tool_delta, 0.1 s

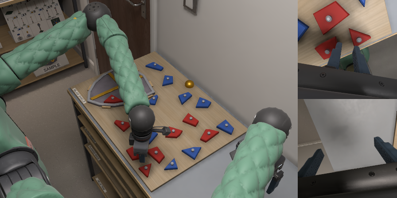R 286 812 522, 0 100 0, -59 0 81, 110. L -33 1014 732, 0 100 1, -12 1 -99, 25. Base. Camera 1084, -1 70 71, 100 1 0

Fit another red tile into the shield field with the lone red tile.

R500500500500500500500 L514523509500501500500
